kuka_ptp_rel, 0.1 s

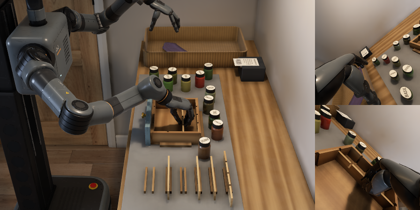R joints 55 63 -73 115 31 -54 70, 607 -119 49, 11 2 -99, 97 21 11, 5, tips 17 36 123, 25 59 125, 6 56 124, -13 53 121. L joints 23 60 5 130 58 -101 37, 518 315 256, 0 0 -100, -100 0 0, 96, tips 17 13 122, 29 -106 123, 6 -107 125, -18 -107 121. Torso joints 588. Camera 599 -1515 1034, -5 84 -55, 100 5 -2

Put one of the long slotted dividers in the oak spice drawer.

R: PTP_REL {A1 0.62, A2 0.46, A3 0.46, A4 0.61, A5 1.12, A6 -0.57, A7 -0.40}
R: GRIP(16.3)
R: SET_thumb({thumb_x 0.0, thumb_y -5.3, thumb_z -0.2})
R: SET_index({index_x 1.1, index_y 5.6, index_z 0.0})
R: SET_middle({middle_x 0.0, middle_y 5.7, middle_z -0.3})
R: SET_ring({ring_x -1.2, ring_y 6.7, ring_z -0.1})
